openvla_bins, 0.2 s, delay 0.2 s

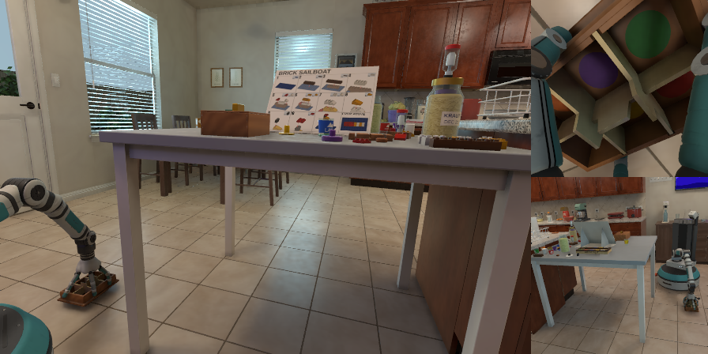R -866 537 1339, -3 98 21, 97 8 -22, 143, tips 0 -81 147, 108 -35 134, 45 65 147, -44 65 148, -108 -35 134. Base. Camera 888, 3 -98 -21

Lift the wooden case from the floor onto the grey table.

128 123 127 128 128 128 207 128 128 128 128 128 128 128 128 128 128 128 128 128 128 128 128 128 128
